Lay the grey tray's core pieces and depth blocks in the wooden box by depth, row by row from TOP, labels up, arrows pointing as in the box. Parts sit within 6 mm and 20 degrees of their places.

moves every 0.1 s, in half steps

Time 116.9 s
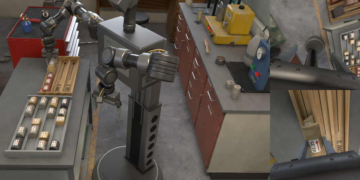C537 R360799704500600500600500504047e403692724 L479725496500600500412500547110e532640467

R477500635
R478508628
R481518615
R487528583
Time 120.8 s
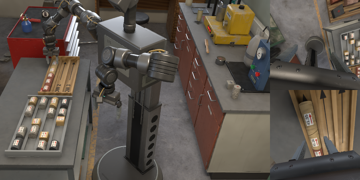C537 R358804713500600500600500504056e399688721 L479725496500600500412500547110e532640467

R520500365
R521502366
R519500366
R520500365
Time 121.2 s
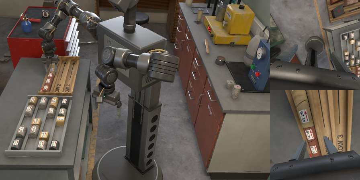C537 R362804686500600500600500504056e394691716 L479725496500600500412500547110e532640467

R520500365
R520500368
R520500368
R521500366
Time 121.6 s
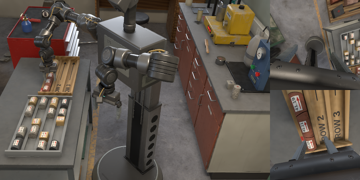C537 R366804658500600500600500504056e382699706 L479725496500600500412500547110e532640467

R520500368e434538408
R520500365
R519500366
R521500366e444526374
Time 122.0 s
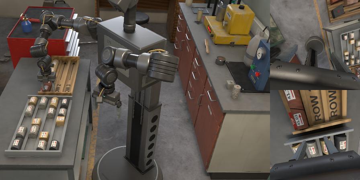C537 R370804631500600500600500504056e369707685 L479725496500600500412500547110e532640467

R520500368
R519498369
R520500368
R521500366e480506360
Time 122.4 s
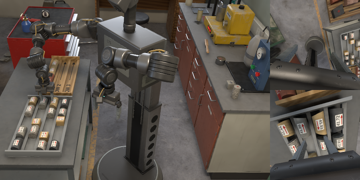C537 R374804604500600500600500504056e361711658 L479725496500600500412500547110e532640467

R520500368e489498358
R519498366e501496357
R520498368e511496363
R520498368500498500500e520496368
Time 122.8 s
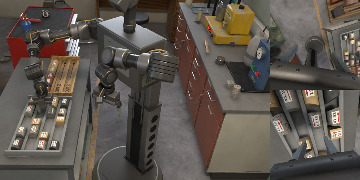C537 R378804577500600500600500504056e361711629 L479725496500600500412500547110e532640467

R519500369e530500371
R519504372
R517508384
R514516412
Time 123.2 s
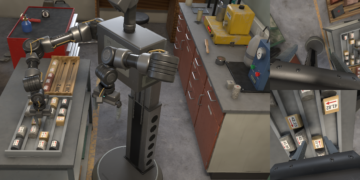C537 R382805551501600501600499504056e368711604 L479725496500600500412500547110e532640467

R508520444
R503514474
hold
hold
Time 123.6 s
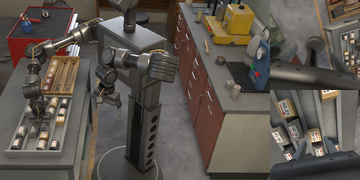C537 R383808543500600500600500504056e373713597 L479725496500600500412500547110e532640467

hold
hold
R500516500
R500534503
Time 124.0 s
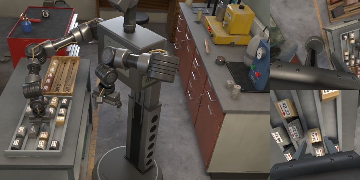C537 R383808543500600500600500504056e373714597 L479725496500600500412500547110e532640467

R500550503
R499554502499500502500
R500548500
R500532500
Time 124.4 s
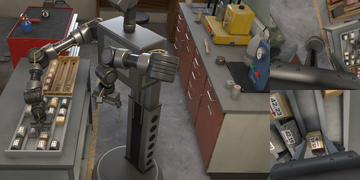C537 R383819544500600500600500504056e375721596 L479725496500600500412500547110e532640467

R500514500
hold
hold
R500500500500500500473
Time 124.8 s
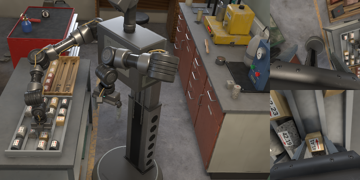C537 R383821544500600500600500504056e376722596 L479725496500600500412500547110e532640467

R500500500
hold
hold
hold
hold
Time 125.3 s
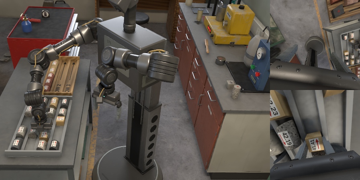C537 R383821544500600500600500504045e376722596 L479725496500600500412500547110e532640467

R500474500
R500446500e485462503
R500416500e478442508
R501406508
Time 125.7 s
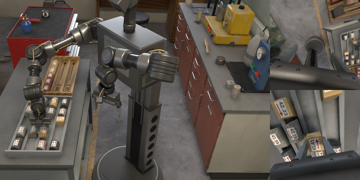C537 R383809544500600499600500504045e373715597 L479725496500600500412500547110e532640467

R494420545e464442543
R488442589e451444579
R483470622e449460606
R483488635
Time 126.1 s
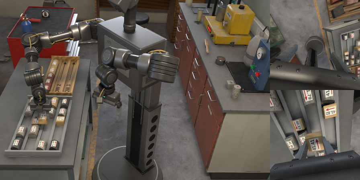C537 R381799562499600499600501504045e364705611 L479725496500600500412500547110e532641467

R481498641
R483500638
R482500636
R482500636
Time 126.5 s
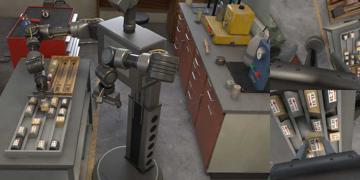C537 R377799590500600499600500504045e359704638 L479725496500600500412500547110e532641467

R482500636e505484637
R483500638
R482500639
R482502639501502498500
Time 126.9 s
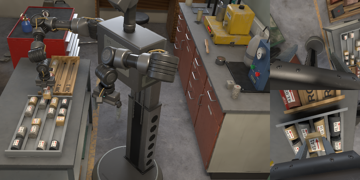C537 R373799618500600500600500504045e362701667 L479725496500600500412500547110e532640467

R483500635
R482498636
R482498636
R482500636
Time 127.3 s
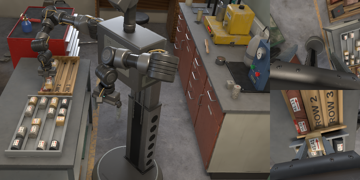C537 R369799646501600500600499504045e374699695 L479725496500600500412500547110e532640467

R480500638
R480500635
R480500638
R482500636
